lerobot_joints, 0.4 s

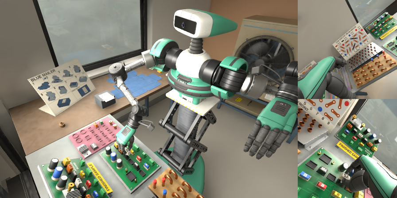R joints 75 31 -94 107 34 -77 85, 478 -24 83, -1 -1 -100, 100 0 -1, 2, tips 15 34 125, 16 59 126, 6 44 69, -10 41 61, -21 40 56. L joints 112 115 -69 130 99 -88 16, 297 420 394, 0 -1 -100, -100 0 0, 96, tips 15 12 123, 21 -106 124, 4 -106 125, -13 -107 122, -28 -104 102. Torso joints 308. Base. Camera 775 449 783, -56 -60 -57, -73 69 0
{"right_j1.pos": 74.8, "right_j2.pos": 31.2, "right_j3.pos": -93.6, "right_j4.pos": 106.9, "right_j5.pos": 33.9, "right_j6.pos": -76.9, "right_j7.pos": 84.5, "right_grip.pos": 2, "right_thumb_x.pos": 14.8, "right_thumb_y.pos": 34.2, "right_thumb_z.pos": 124.7, "right_index_x.pos": 15.5, "right_index_y.pos": 59.2, "right_index_z.pos": 126.1, "right_middle_x.pos": 6.2, "right_middle_y.pos": 43.5, "right_middle_z.pos": 69.2, "right_ring_x.pos": -10.2, "right_ring_y.pos": 41.0, "right_ring_z.pos": 60.8, "right_little_x.pos": -21.1, "right_little_y.pos": 40.3, "right_little_z.pos": 55.6, "left_j1.pos": 112.0, "left_j2.pos": 115.5, "left_j3.pos": -69.0, "left_j4.pos": 129.9, "left_j5.pos": 98.8, "left_j6.pos": -88.0, "left_j7.pos": 16.0, "left_grip.pos": 100, "left_thumb_x.pos": 15.1, "left_thumb_y.pos": 12.0, "left_thumb_z.pos": 123.1, "left_index_x.pos": 21.1, "left_index_y.pos": -105.7, "left_index_z.pos": 124.2, "left_middle_x.pos": 4.0, "left_middle_y.pos": -106.2, "left_middle_z.pos": 125.3, "left_ring_x.pos": -12.5, "left_ring_y.pos": -106.9, "left_ring_z.pos": 121.5, "left_little_x.pos": -28.1, "left_little_y.pos": -104.4, "left_little_z.pos": 102.2, "t1.pos": 307.9, "forward.pos": 0.0, "left.pos": 0.0, "turn_left.pos": 0.0}

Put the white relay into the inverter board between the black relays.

{"right_j1.pos": 71.9, "right_j2.pos": 26.2, "right_j3.pos": -95.4, "right_j4.pos": 102.0, "right_j5.pos": 30.3, "right_j6.pos": -75.6, "right_j7.pos": 86.9, "right_grip.pos": 0, "right_thumb_x.pos": 15.6, "right_thumb_y.pos": 39.7, "right_thumb_z.pos": 123.5, "right_index_x.pos": 16.1, "right_index_y.pos": 53.8, "right_index_z.pos": 124.6, "right_middle_x.pos": 6.8, "right_middle_y.pos": 43.3, "right_middle_z.pos": 69.8, "right_ring_x.pos": -10.4, "right_ring_y.pos": 41.1, "right_ring_z.pos": 60.5, "right_little_x.pos": -20.6, "right_little_y.pos": 40.3, "right_little_z.pos": 55.6, "left_j1.pos": 112.0, "left_j2.pos": 115.5, "left_j3.pos": -69.0, "left_j4.pos": 129.9, "left_j5.pos": 98.9, "left_j6.pos": -88.0, "left_j7.pos": 16.0, "left_grip.pos": 100, "left_thumb_x.pos": 15.1, "left_thumb_y.pos": 12.0, "left_thumb_z.pos": 123.1, "left_index_x.pos": 21.1, "left_index_y.pos": -105.7, "left_index_z.pos": 124.2, "left_middle_x.pos": 4.0, "left_middle_y.pos": -106.2, "left_middle_z.pos": 125.3, "left_ring_x.pos": -12.5, "left_ring_y.pos": -106.9, "left_ring_z.pos": 121.5, "left_little_x.pos": -28.1, "left_little_y.pos": -104.4, "left_little_z.pos": 102.2, "t1.pos": 307.6, "forward.pos": -0.1, "left.pos": 0.1, "turn_left.pos": 0.0}
